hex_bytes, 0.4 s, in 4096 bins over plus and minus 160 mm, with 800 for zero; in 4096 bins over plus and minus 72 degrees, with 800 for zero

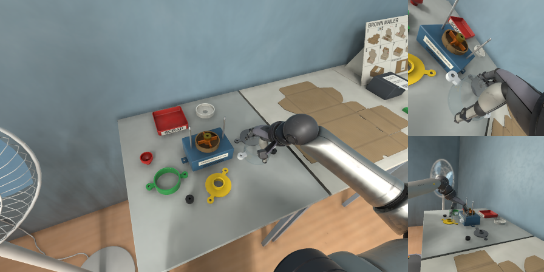R 165 481 383, 0 100 0, -37 0 93, 81, tips 12 -9 103, 18 87 105, 4 85 105, -10 82 102. Base. Head -22 48. Camera 581, 0 74 67, 100 0 0

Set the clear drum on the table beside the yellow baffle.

7FF7F7A458008008002377FA7F380D800800800800800800800800800800800800800800
